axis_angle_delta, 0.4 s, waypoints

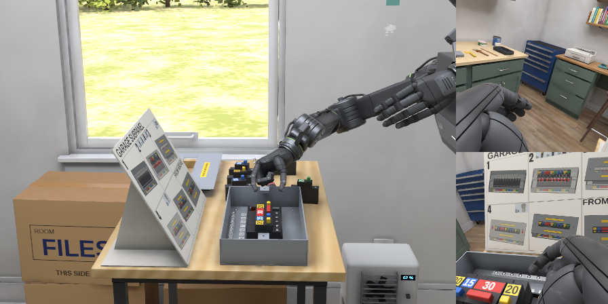R 566 80 110, 3 76 -65, 100 -7 -4, 33, tips 14 8 104, 15 70 106, 5 37 56, -8 35 50, -18 33 45. L 350 418 378, 69 -42 -59, -55 -83 -6, 81, tips 13 10 103, 18 -89 104, 3 -89 105, -11 -90 102, -24 -88 86. Base. Camera 585 1540 619, 5 -96 -27, -100 -5 -1

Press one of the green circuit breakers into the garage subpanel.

right position: -7.0 -15.1 0.5; rotation: -0.30 -0.33 -0.90 4.1; gripper: 3.4; thumb: -0.1 -0.1 0.0; index: -0.1 0.0 0.0; middle: 0.0 0.0 0.5; ring: 0.0 -0.1 0.4; little: -0.1 0.0 0.3
left position: 0.0 0.0 0.0; rotation: 0.87 -0.10 0.49 0.1
base: 0.0 0.0 0.0
